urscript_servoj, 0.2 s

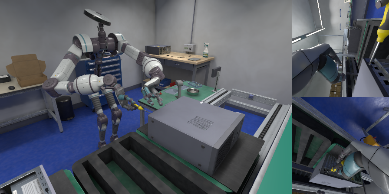R joints 62 49 -47 108 33 -56 -130, 845 -248 1014, 99 11 -1, -3 19 -98, 14, tips 21 40 153, 33 73 154, 8 75 154. L joints 99 -4 -73 35 -55 20 65, 1054 -261 1109, 83 -28 -48, 13 94 -32, 24, tips 21 -27 153, 22 -89 155, 9 -54 93. Torso joints 494. Base. Camera 1582 -840 1496, -66 63 -41, 69 72 -1
servoj([1.0888, 0.8538, -0.8162, 1.8837, 0.5780, -0.9707, -2.2624]) # right
rq_move(225) # right
set_thumb([0.021, 0.040, 0.153]) # right
set_index([0.033, 0.073, 0.154]) # right
set_middle([0.008, 0.075, 0.154]) # right
servoj([1.7210, -0.0611, -1.2657, 0.6069, -0.9596, 0.3449, 1.1374]) # left
rq_move(204) # left
set_thumb([0.021, -0.027, 0.153]) # left
set_index([0.022, -0.089, 0.155]) # left
set_middle([0.009, -0.054, 0.093]) # left
set_torso([0.494])
set_base([0.000, 0.000, 0.0000])

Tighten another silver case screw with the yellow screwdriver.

servoj([1.0518, 0.8637, -0.7696, 1.8631, 0.6766, -0.8541, -2.2254]) # right
rq_move(254) # right
set_thumb([0.022, 0.058, 0.147]) # right
set_index([0.032, 0.063, 0.150]) # right
set_middle([0.008, 0.067, 0.150]) # right
servoj([1.7198, -0.0646, -1.2606, 0.5993, -0.9578, 0.3486, 1.1301]) # left
set_thumb([0.021, -0.028, 0.153]) # left
set_base([0.000, 0.000, -0.0003])
